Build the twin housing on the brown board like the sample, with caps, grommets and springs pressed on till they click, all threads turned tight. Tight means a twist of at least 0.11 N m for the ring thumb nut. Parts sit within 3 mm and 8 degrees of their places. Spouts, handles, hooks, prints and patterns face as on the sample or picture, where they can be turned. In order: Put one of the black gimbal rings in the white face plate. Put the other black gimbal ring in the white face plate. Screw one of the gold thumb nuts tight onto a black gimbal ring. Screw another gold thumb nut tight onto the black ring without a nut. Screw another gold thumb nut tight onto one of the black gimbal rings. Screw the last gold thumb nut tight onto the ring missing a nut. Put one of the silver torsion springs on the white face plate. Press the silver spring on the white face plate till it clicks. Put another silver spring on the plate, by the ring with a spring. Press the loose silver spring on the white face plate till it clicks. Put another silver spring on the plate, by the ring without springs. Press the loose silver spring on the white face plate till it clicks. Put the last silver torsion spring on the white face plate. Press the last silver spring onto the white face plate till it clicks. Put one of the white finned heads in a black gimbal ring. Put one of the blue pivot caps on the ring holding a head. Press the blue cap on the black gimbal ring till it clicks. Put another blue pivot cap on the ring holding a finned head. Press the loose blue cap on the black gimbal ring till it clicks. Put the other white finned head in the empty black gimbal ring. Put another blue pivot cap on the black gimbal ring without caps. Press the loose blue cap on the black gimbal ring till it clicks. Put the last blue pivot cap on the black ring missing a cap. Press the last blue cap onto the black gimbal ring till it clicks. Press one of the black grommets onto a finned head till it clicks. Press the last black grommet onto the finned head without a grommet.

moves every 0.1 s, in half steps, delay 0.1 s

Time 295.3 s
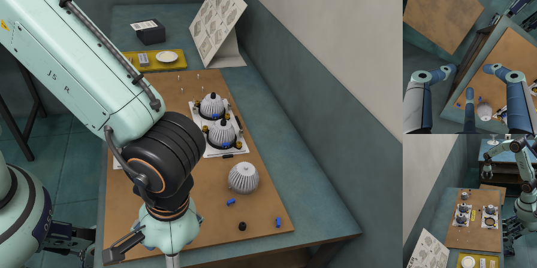C544 R492624306500600500479500598068t500457647i536521647m464520647e425516337

R559504587500490500500
R566514598500490500500i502501500
R566518601500490500500
R567520604501488498500
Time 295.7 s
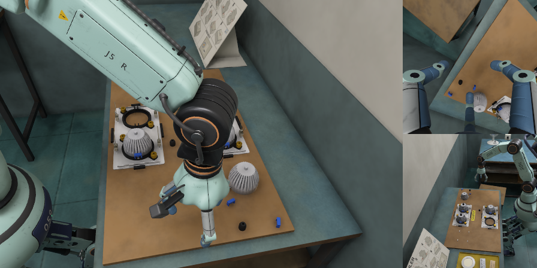C544 R507625328499600499471501596087t500448647i545526647m456525647e433520343

R566520601501490498500
R566520601503490499500
R568522602503488499500
R568522599501490498500
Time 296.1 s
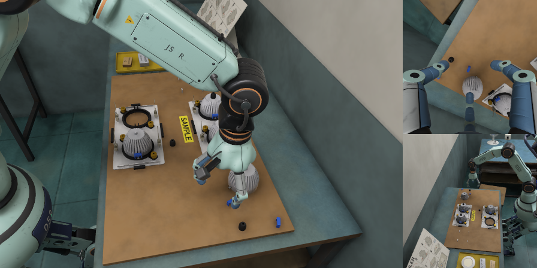C544 R522630351499600500463500593087t500448647i545526647m455526647e444528349

R562522593501490498500
R553522578501492498500
R535524550501494498500
R517524525
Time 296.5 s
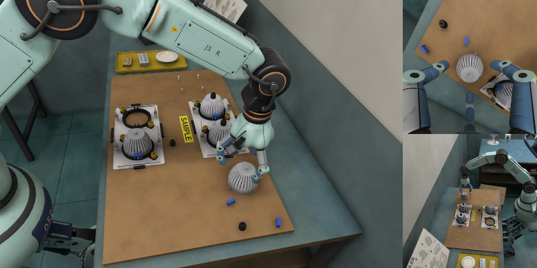C544 R533635368499600499457500591087t500448647i545526647m455526647e454539356

R505514508
hold
R500500500
hold
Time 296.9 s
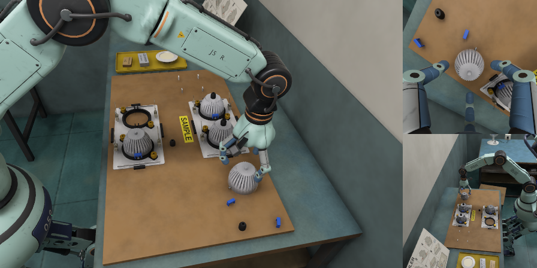C544 R533637369500600500457500590087t500448647i545526647m455526647e455540357

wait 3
R503508499
R504516500
R503530502
R503544502
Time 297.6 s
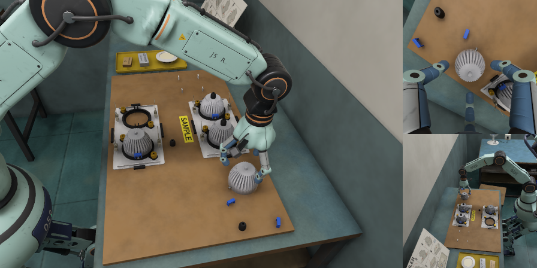C544 R534639369500600500457500590087t500448647i545526647m455526647e456542357

R500552500
R500548500
R500536500
R500522500
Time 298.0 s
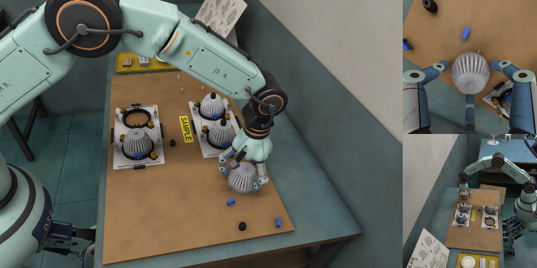C544 R534649369500600500457500590087t500448647i545526647m455526647e459545357

R500512500
hold
hold
hold
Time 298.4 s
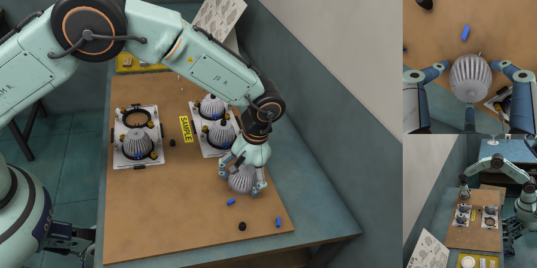C544 R534652369500600500457500590087t500448647i545526647m455526647e460546358

Rt500505500i496498500m504498500
hold
Rt500505500i496498500m504498500
Rt500505500i496498500m504498500
Rt500505500i496498500m504498500
Rt500501500i499500500m501500500
